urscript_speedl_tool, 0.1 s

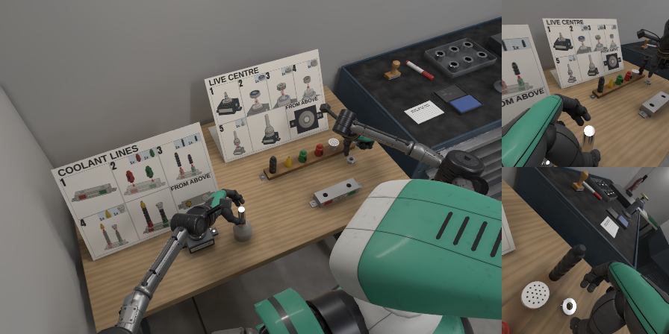R 342 1005 887, 0 100 -1, 82 0 57, 49, tips 15 15 125, 24 78 125, 6 79 125, -10 41 66, -21 39 60. L -41 942 597, 62 78 10, 15 1 -99, 47, tips 15 -16 124, 24 -78 125, 7 -78 125, -10 -40 63, -21 -39 58. Base. Camera 1932, -1 78 63, 100 1 0

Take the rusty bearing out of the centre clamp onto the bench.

speedl(in_tool([0.000, 0.000, 0.000, 0.00, 0.00, 0.00]), a=5) # right
rq_move(126) # right
set_thumb([0.000, 0.000, 0.000]) # right
set_index([0.000, 0.000, 0.000]) # right
set_middle([0.000, 0.000, 0.000]) # right
set_ring([0.000, 0.000, 0.000]) # right
set_little([0.000, 0.000, 0.000]) # right
speedl(in_tool([0.061, -0.006, -0.091, -0.01, -0.66, -0.04]), a=5) # left
rq_move(128) # left
set_thumb([0.000, 0.000, 0.000]) # left
set_index([0.000, 0.000, 0.000]) # left
set_middle([0.000, 0.000, 0.000]) # left
set_ring([0.000, -0.004, 0.010]) # left
set_little([0.000, 0.000, 0.000]) # left
set_base([0.000, 0.000, 0.00])
